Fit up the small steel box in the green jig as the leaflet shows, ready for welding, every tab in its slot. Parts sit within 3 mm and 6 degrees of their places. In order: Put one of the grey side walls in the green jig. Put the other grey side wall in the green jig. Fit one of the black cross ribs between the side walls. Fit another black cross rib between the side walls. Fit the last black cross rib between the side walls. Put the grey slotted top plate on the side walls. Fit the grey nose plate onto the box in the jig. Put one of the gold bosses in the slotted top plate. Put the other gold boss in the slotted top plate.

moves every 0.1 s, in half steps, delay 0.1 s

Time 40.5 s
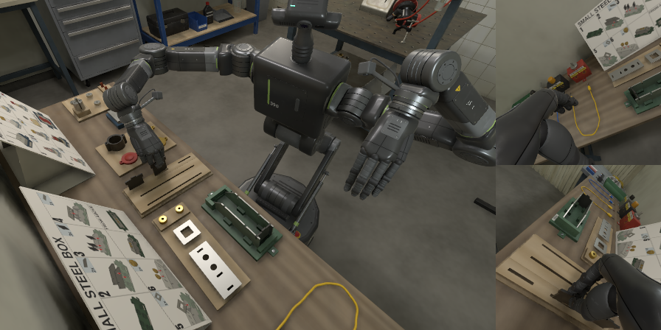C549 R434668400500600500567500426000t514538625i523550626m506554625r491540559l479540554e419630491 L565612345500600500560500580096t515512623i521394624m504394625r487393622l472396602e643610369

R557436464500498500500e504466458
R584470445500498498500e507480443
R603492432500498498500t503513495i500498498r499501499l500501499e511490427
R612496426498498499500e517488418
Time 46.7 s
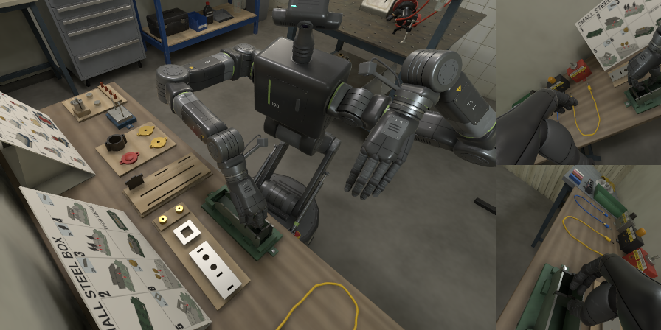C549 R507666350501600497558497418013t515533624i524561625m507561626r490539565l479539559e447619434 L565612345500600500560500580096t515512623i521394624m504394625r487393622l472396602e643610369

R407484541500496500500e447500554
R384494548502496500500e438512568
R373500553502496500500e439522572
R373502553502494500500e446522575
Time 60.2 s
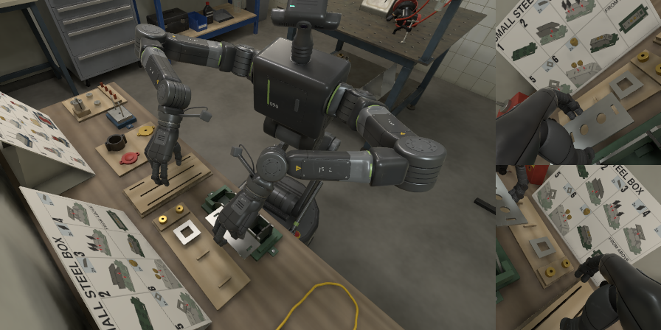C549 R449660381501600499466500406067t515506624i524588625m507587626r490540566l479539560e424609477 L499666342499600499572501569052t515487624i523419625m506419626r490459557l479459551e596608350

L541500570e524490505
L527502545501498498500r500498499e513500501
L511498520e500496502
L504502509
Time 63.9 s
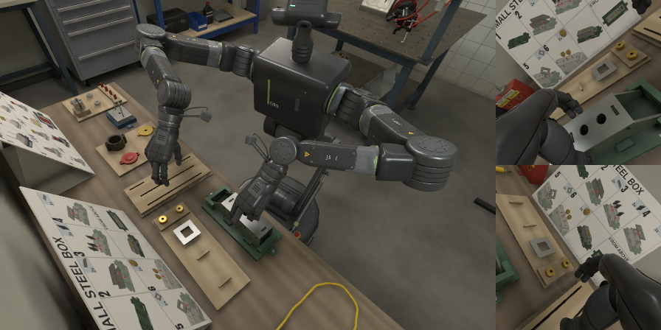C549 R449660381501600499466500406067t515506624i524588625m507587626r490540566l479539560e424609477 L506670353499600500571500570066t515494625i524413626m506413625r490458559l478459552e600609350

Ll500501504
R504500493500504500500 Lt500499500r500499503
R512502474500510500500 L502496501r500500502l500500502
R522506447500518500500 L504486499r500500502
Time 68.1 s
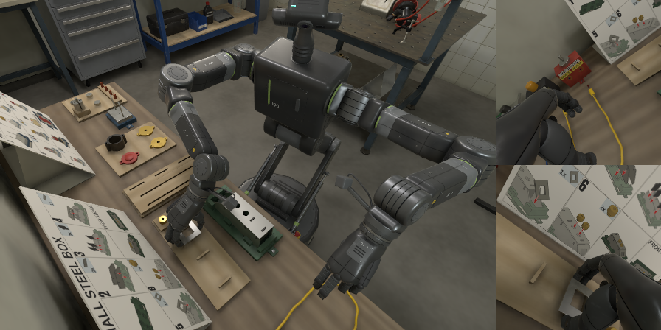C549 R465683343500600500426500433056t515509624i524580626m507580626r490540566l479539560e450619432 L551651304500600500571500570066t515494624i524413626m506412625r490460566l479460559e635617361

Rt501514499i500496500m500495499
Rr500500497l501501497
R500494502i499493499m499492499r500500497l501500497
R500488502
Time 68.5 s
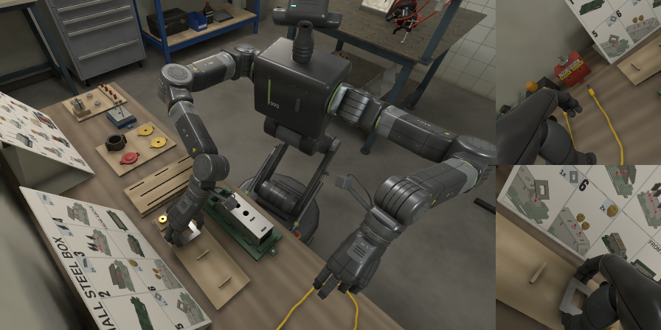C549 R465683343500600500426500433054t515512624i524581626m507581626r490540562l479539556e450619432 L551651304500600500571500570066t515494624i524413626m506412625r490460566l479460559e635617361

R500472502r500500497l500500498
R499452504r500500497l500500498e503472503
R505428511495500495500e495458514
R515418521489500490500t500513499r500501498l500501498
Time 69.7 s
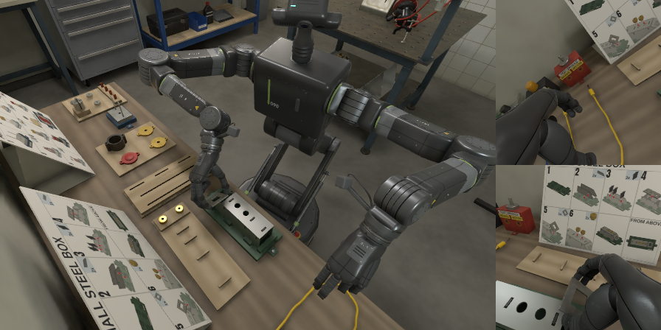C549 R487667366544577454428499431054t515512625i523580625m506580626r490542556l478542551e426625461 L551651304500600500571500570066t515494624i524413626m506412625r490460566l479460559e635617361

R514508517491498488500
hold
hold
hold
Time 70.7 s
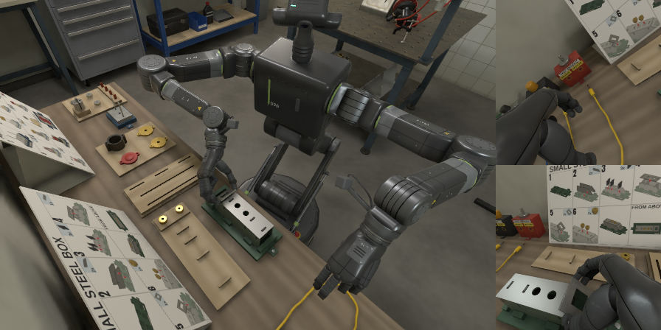C549 R489668368550571450429501430054t515512624i524580626m506580626r490542556l478542551e425629463 L551651304500600500571500570066t515494624i524413626m506412625r490460566l479460559e635617361

hold
R503502503501500504500
R503508503504498507500
R501510506
R497508507
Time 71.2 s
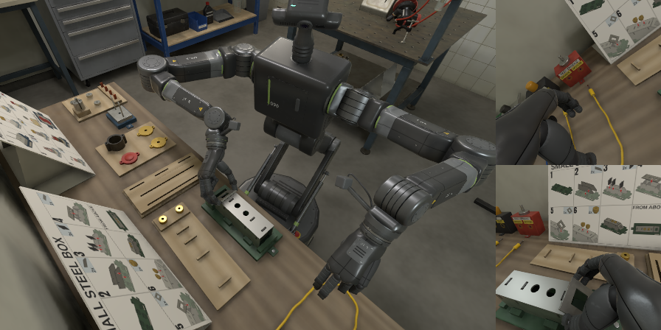C549 R490670369548574452429499429054t515512624i524580626m506580626r490542556l478542551e426629462 L551651304500600500571500570066t515494624i524413626m506412625r490460566l479460559e635617361

R496508509
R496506509
R498504509
R498502509500500502500
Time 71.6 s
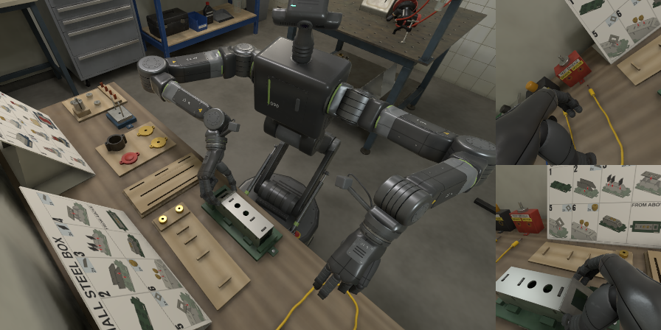C549 R489672370548574452429500429054t515512624i524580626m506580626r490542556l478542551e425630463 L551651304500600500571500570066t515494624i524413626m506412625r490460566l479460559e635617361

R496504507
R494506508503500503500
R495508505505500505500e501488496
R499506502505500505500
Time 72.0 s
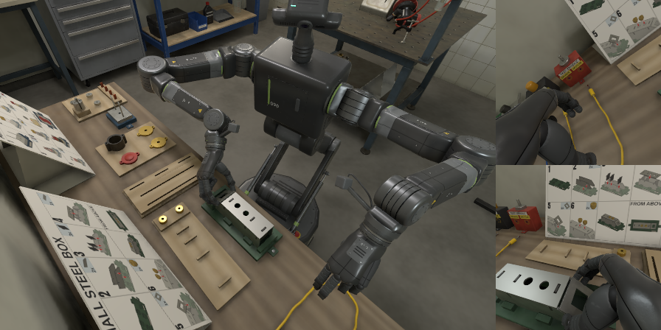C549 R488674371546576454429499429054t515512624i524580626m506580626r490542556l478542551e425630464 L551651304500600500571500570066t515494624i524413626m506412625r490460566l479460559e635617361

R500502502503500503500
hold
R499500502
hold
hold
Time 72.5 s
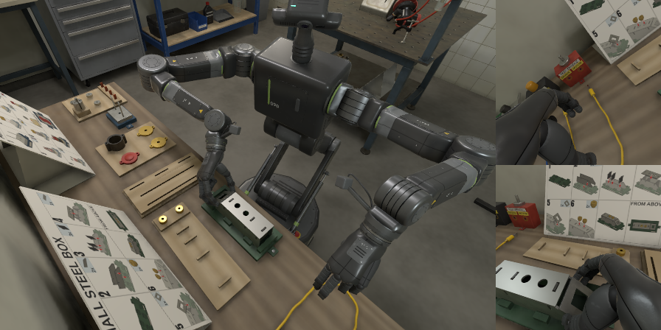C549 R488675371545577455429499429055t515510625i523581626m506581626r490542556l478542551e425629463 L551651304500600500571500570066t515494624i524413626m506412625r490460566l479460559e635617361

hold
Rt500506500i500497500m500497500
Rt499500500i499500500m500499500
R500498502t500499500i500501500m500501500
Rt500499500i500502500m500502500
Rt500498500i500503500m500503500
Rt500497500i500503500m500503500
Rt500495500i500505500m500506500r500500503l500499503
Rt500497500r500499504
Rt500499500m500503499r500497505l501498506
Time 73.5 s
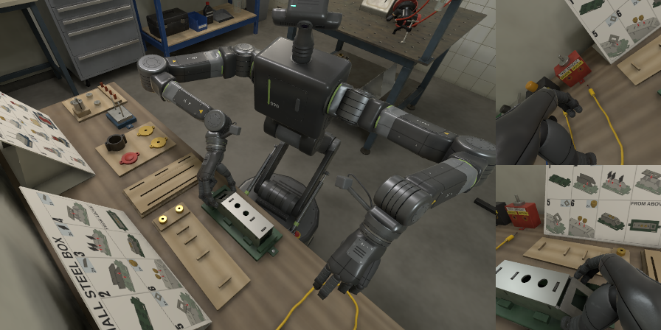C549 R488675371545577455429499429065t515506625i524586626m506586626r490542558l478541552e425629463 L551651304500600500571500570066t515494624i524413626m506412625r490460566l479460559e635617361

Rr500499505l500499503
Rr500499504l501498503
R499496502r500501503l501499503
R499482502r500500502
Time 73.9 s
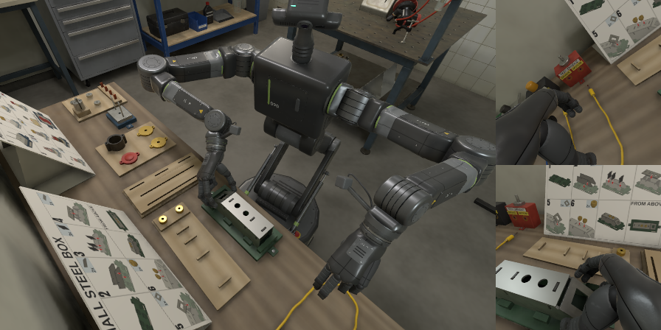C549 R488675371545577455429499429066t515506625i524587626m506588625r490540563l478539557e425629463 L551651304500600500571500570066t515494624i524413626m506412625r490460566l479460559e635617361

R499458502r500500502
R485446499506500507500t500505500i500496500m500494500l500500501
R463450492516502517500t500510500i500490500m500489500r500500501l500500501
R439468484529504528500t500511500i500489500m500488500e517424486
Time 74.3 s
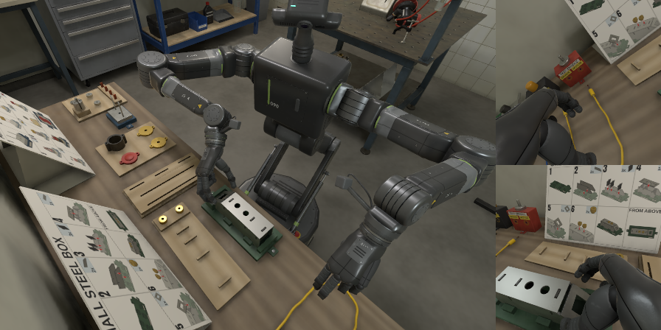C549 R486667370542580457429499429062t515508625i524585626m506585625r490540566l479539559e426621463 L551651304500600500571500570066t515494624i524413626m506412625r490460566l479460559e635617361

R417486479540506538500t500510500i500489500m500488500
R403506474545506543500t500510500i500494500m500495500
R401530474547504542500t500503500i500494500m500495500
R412544478542504537500t500503500
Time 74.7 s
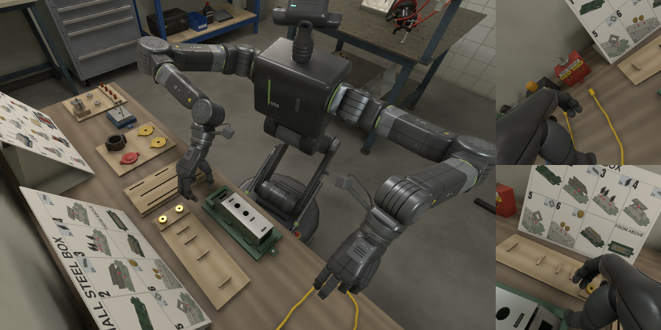C549 R467667366517597481427499432037t515521625i524573626m506572625r490540566l479539559e432610455 L551651304500600500571500570066t515494624i524413626m506412625r490460566l479460559e635617361

R439548486529504526500m500498500e528502454
R466538494514502517500t501507498i500496499m500497499r500500498l500500499e518504471
R485518499t500502500i500499500m500499500r499500500l500501500
R499502502500500502500r500500501l500500501
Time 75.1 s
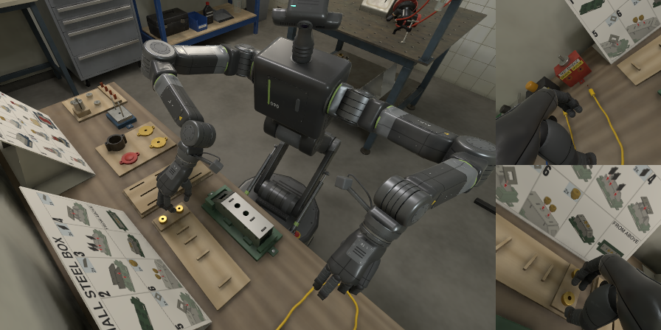C549 R455676363500600500426500433029t515525624i524569625m506569625r490540565l479539559e436611449 L551651304500600500571500570066t515494624i524413626m506412625r490460566l479460559e635617361

Ri500502500r500500501l500500501
R500498502i500501500m500501500
R499504502
R499514502
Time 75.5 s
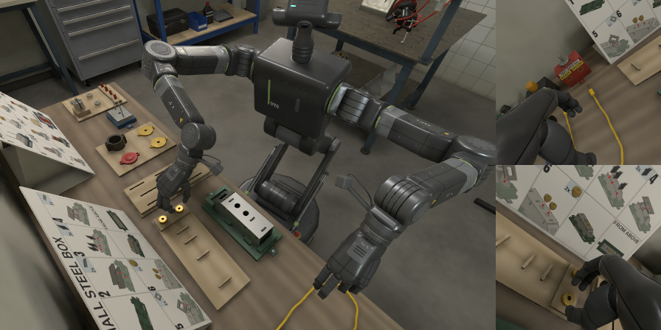C549 R455676363500600500426499433031t515524625i524570625m506570625r490540566l478539560e436611449 L551651304500600500571500570066t515494624i524413626m506412625r490460566l479460559e635617361

R499522504
R499524504
R500516502t500506500i500494500m500496500
R500506502
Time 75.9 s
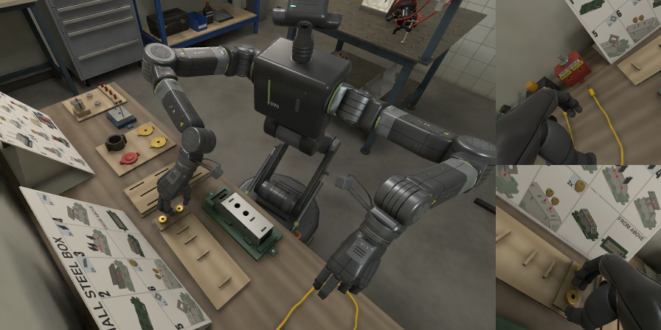C549 R455680364500600500426500433031t515524625i524570626m506570625r490540566l478539560e436613448 L551651304500600500571500570066t515494624i524413626m506412625r490460566l479460559e635617361

Rt500506500i500494500m500496500
Rt500505500i500494500m500495500
Rt500505500i500494500
R499498502t500500499i500499499m500495500
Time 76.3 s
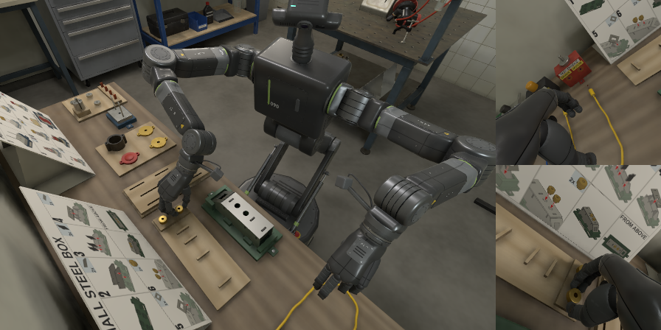C549 R455681363500600500426499433019t515530625i524563626m506564625r490540566l478539560e436614448 L551651304500600500571500570066t515494624i524413626m506412625r490460566l479460559e635617361

Rt500503499i500497499m501500500
Rt501508498i499495499m500499499r500500499l501500499
Rt501514497i499493499m500497499r500500497l501500497
Rt501512497
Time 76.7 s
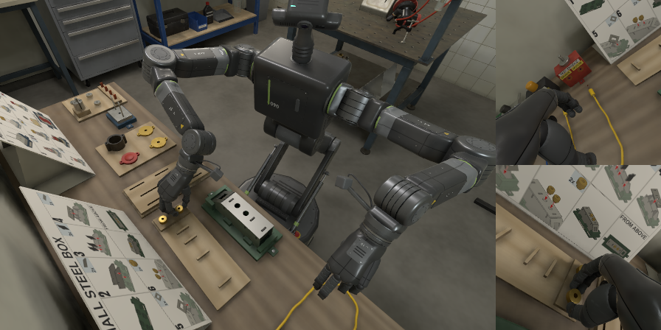C549 R455681363500600500426499433018t515530625i524562626m506563625r490540566l479539559e436614448 L551651304500600500571500570066t515494624i524413626m506412625r490460566l479460559e635617361

Rr500500497l501500497
R499494502m500496498r500500497l501500497
R499480502
R500458502r500500497l500500498
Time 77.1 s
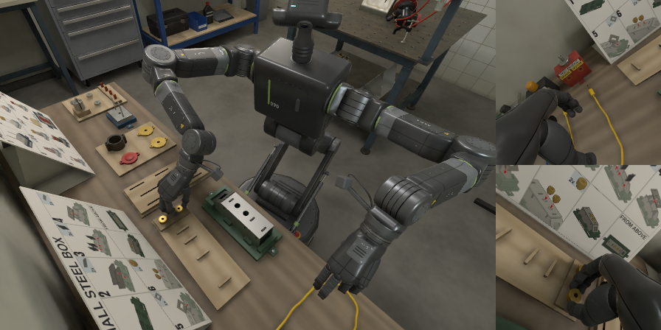C549 R455680363500600500426500433017t515531625i524562626m506563625r490540562l479539555e436613449 L551651304500600500571500570066t515494624i524413626m506412625r490460566l479460559e635617361

R507434503t502511497r500500497l500500498
R518412500l500500498e515454501
R548418493i498493497r500501497l500501498e531454482
R587448485m500495498e546468458
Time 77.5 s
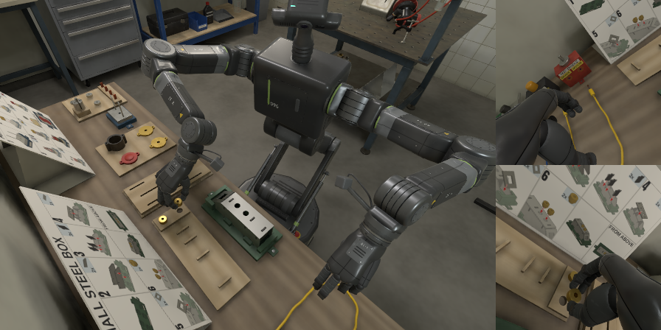C549 R457666363500600499425499433017t515531625i524562626m506563625r490540559l479539553e438605448 L551651304500600500571500570066t515494624i524413626m506412625r490460566l479460559e635617361

R621482480t502512497i499492497l500501499e561486436
R634494474i499492498r499501499l500501499e574490429
R638498475t502513496e584492429
R637500478r500501499l500501499
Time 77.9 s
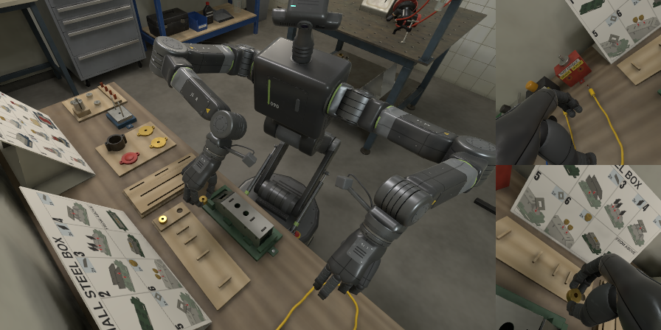C549 R482662358500600500425499433017t515531625i524562626m507563625r490541557l478541551e453602435 L551651304500600500571500570066t515494624i524413626m506412625r490460566l479460559e635617361

R615500481r500502499e574520439
R579504487e551536455
R544504494500500498500e528530473
R516502500e515514486
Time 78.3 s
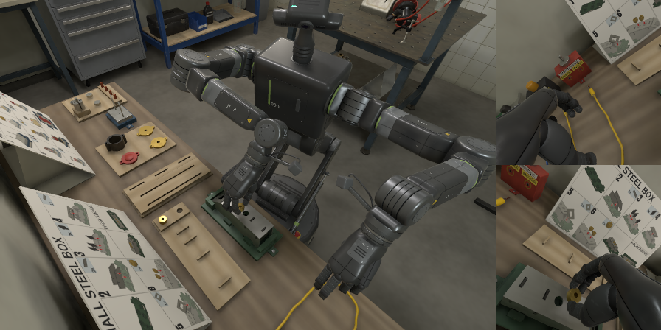C549 R504663354499600500425499433017t515531624i524562626m507563625r490543556l478541551e465607425 L551651304500600500571500570066t515494624i524413626m506412625r490460566l479460559e634617361

Re507504494
hold
hold
hold
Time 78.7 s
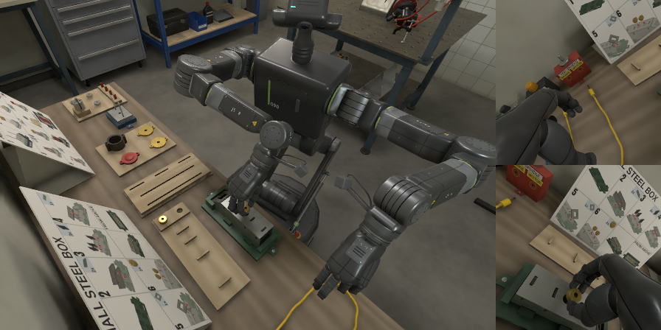C549 R505663354500600500425500433017t515531624i524562626m507563625r490543556l478541551e465607425 L551651304500600500571500570066t515494624i524413626m506412625r490460566l479460559e635617361

R501502504499500502500e500510498
R501506504495500503500e501518494
R501506504495500503500e501518494
R501508504e499522494
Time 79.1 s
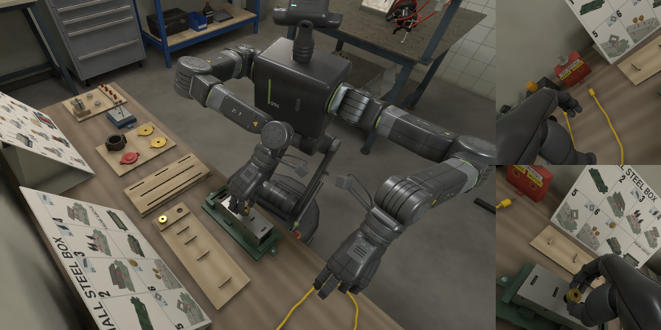C549 R505664354498600498425497433017t515531624i524562626m507563625r490543556l478541551e464610424 L551651304500600500571500570066t515494624i524413626m506412625r490460566l479460559e635617361

R500508502
R499510502
R499510504
R499508504e503518493
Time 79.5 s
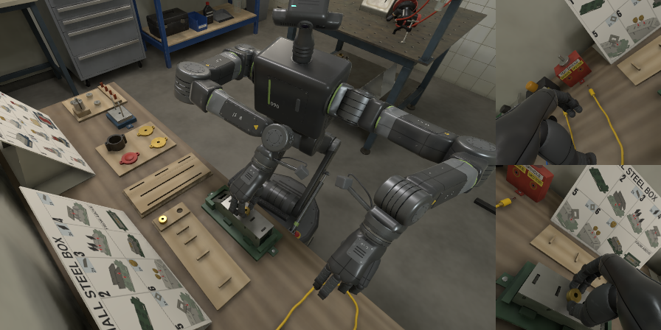C549 R505667354498600497426497433017t515531624i524562626m507563625r490543556l478541551e464613424 L551651304500600500571500570066t515494624i524413626m506412625r490460566l479460559e635617361

Re503518493
hold
hold
Rt503512497m499494498
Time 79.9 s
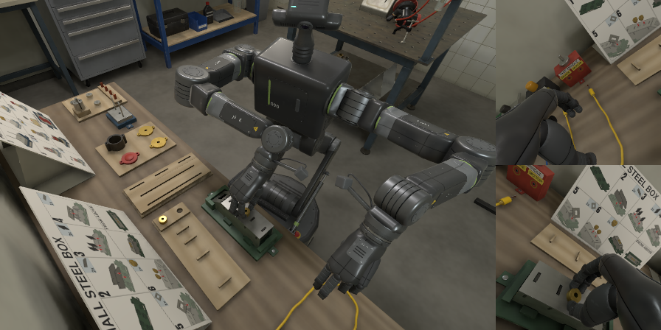C549 R505667354498600497425497433017t515531624i524562626m507563625r490543556l478541551e463615424 L551651304500600500571500570066t515494624i524413626m506412625r490460566l479460559e635617361

Rt502509498i499494498m499496498
Rt501503499i500498499m500499499
R500500502t500499500i500501500m501501500
Rt500499500i500501500m501502500
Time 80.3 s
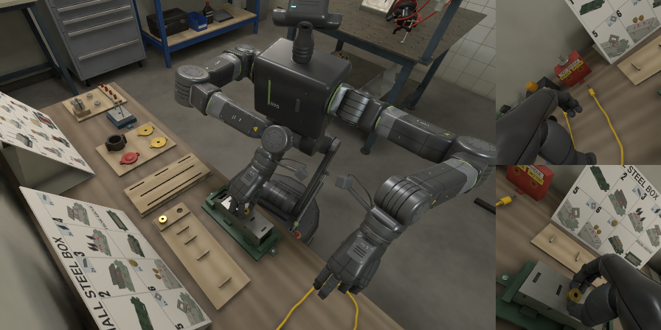C549 R505667354498600497425497433018t515530624i525563626m506564625r490543556l478541551e463615424 L551651304500600500571500570066t515494624i524413626m506412625r490460566l479460559e634617361

R500500502500500502500t500498500i500502500m500502500
Rt500497500i500502500m500503500
Rt500494500i499507500m500505500r500499501l500499501
Rt500493500r500499502l501497503
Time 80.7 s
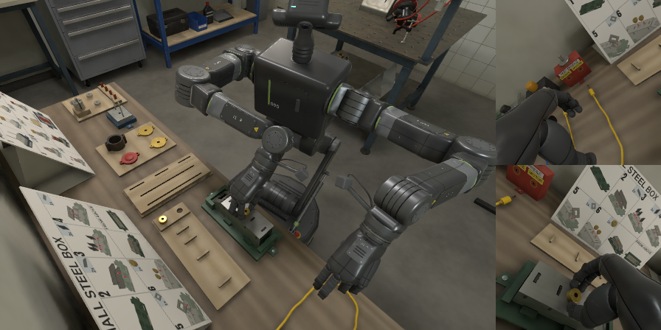C549 R505667354497600497425496434023t515528624i525566626m507567625r490543556l478541551e464615423 L551651304500600500571500570066t515494624i524413626m506412625r490460566l479460559e634617361

Rt500493500i499504499m500502500r500498506l500499504
Rt500494500i500500499r500499504l500499503
Rt500495501r500497504l500501504
R501498504r500498503l501500504
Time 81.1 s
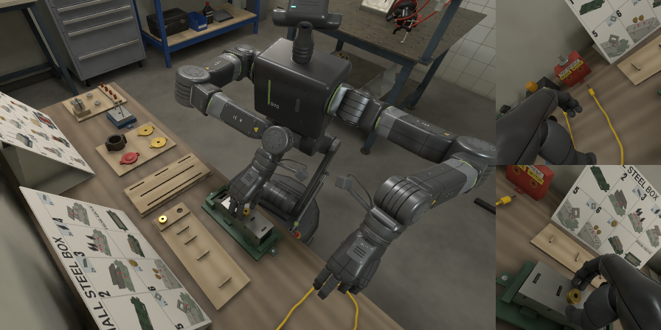C549 R505668354497600497425496433031t515523624i524569625m507569625r490541561l478539555e464615423 L551651304500600500571500570066t515494624i524413626m506412625r490460566l479460559e634617361

R499494504r500499503l501500504
R495480503r500500502
R482466504t501500500r500501503
R447470502500500498500t500502499r500501502
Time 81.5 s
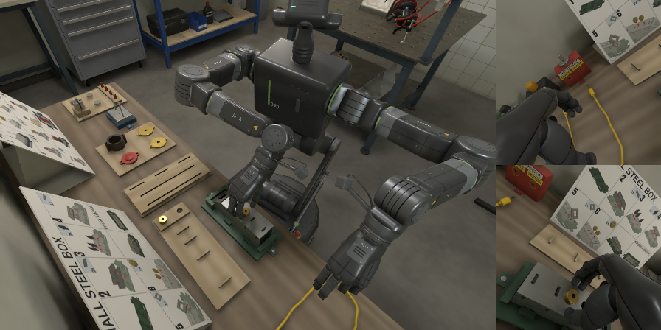C549 R504664354497600498425496433034t515521625i524569625m507569625r490539565l479539559e463613424 L551651304500600500571500570066t515494624i524413626m506412625r490460566l479460559e635617361

R408484503t500503499
R377500502t500502500e429504548
R367508503501500498500e432504551
R365508503
